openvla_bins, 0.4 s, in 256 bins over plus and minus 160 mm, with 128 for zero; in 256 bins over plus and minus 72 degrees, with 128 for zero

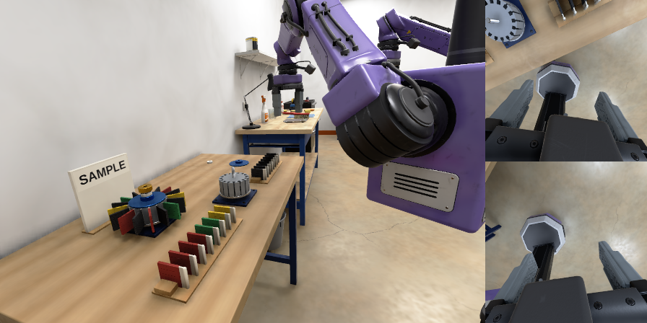R 519 -271 870, 7 96 29, 83 -22 52, 94. L 165 -183 855, 7 96 29, 83 -22 52, 94. Base. Camera 1231, -7 -95 -29

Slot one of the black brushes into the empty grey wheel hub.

128 128 128 128 128 128 255 128 128 128 128 128 128 255 196 136 152
